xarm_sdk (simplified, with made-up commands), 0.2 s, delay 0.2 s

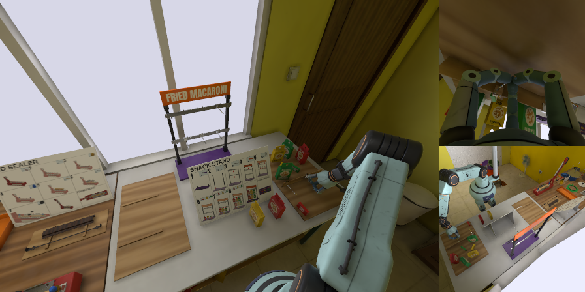R 366 -513 811, 38 1 -92, -1 100 0, 2, tips 0 -10 132, 7 6 131, -6 5 132. Base. Camera 47 181 1578, 70 -26 -66, -35 -94 0
arm.set_servo_cartesian([366.2, -513.0, 810.9, 179.9, 22.4, -179.4])
arm.set_gripper_position(10)
arm.move_thumb(0.0, -9.5, 131.7)
arm.move_index(7.4, 5.7, 130.9)
arm.move_middle(-5.7, 5.0, 131.7)
base.move(0.0, 0.0, 0.0)

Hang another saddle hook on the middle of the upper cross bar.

arm.set_servo_cartesian([366.0, -513.7, 812.5, 180.1, 22.7, -179.0])
arm.set_gripper_position(0)
arm.move_thumb(0.0, -5.1, 129.3)
arm.move_index(4.5, 0.5, 127.9)
arm.move_middle(-2.9, -1.2, 127.8)
